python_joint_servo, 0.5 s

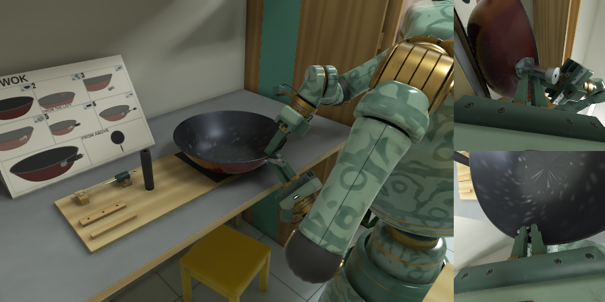R joints 58 1 -77 116 66 -114 -48, 363 134 99, 36 42 -84, 9 -91 -42, 9. L joints 21 41 -87 102 31 106 -18, 344 138 75, 80 -21 56, -59 -19 78, 8. Torso joints 287. Base. Camera 24 830 537, 49 -71 -50, -82 -57 1
right.servo_j([1.010, 0.019, -1.336, 2.021, 1.157, -1.992, -0.840])
right.gripper.move(0.009)
left.servo_j([0.364, 0.708, -1.522, 1.789, 0.540, 1.843, -0.307])
left.gripper.move(0.008)
torso.move(0.287)
base.move(0.000, 0.000, 0.000)

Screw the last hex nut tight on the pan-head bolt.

right.servo_j([1.011, 0.018, -1.337, 2.022, 1.161, -1.995, -0.838])
right.gripper.move(0.006)
left.servo_j([0.436, 0.713, -1.619, 1.798, 0.544, 1.919, -0.024])
left.gripper.move(0.023)
